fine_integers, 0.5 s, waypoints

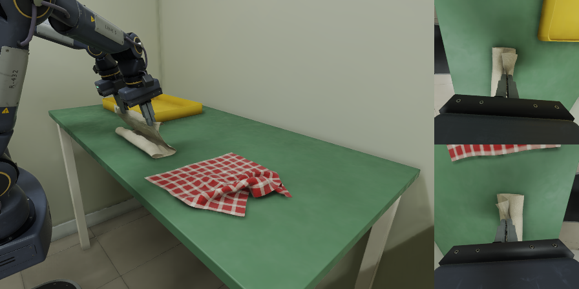R 481 -112 107, 27 1 -96, -96 -1 -27, 2. L 478 78 107, 27 0 -96, 96 1 27, 2. Base. Camera 103 -838 340, 63 69 -36, 75 -66 3
48057,-11158,10735,-20806,20623,-2824,201,47819,7801,10705,20659,20812,2917,200,0,0,0

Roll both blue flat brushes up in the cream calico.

39691,-11197,5574,-19837,19694,-4342,41,39568,7808,5602,19682,19848,4467,187,5,-22,0
